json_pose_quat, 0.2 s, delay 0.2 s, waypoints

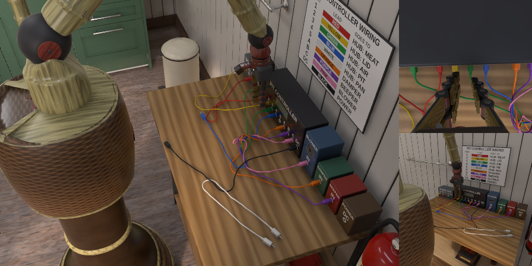R 691 94 88, 8 0 -100, 1 -100 0, 22. Base. Camera 160 -952 1088, 19 68 -71, 96 -29 -3
{"arm": {"position": [0.691, 0.094, 0.088], "rotation": [0.001, 0.999, 0.006, 0.042], "gripper": 0.022}, "base": [0.000, 0.000, 0.000]}

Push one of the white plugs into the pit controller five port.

{"arm": {"position": [0.656, -0.020, 0.098], "rotation": [0.003, 0.995, -0.097, 0.035], "gripper": 0.028}}
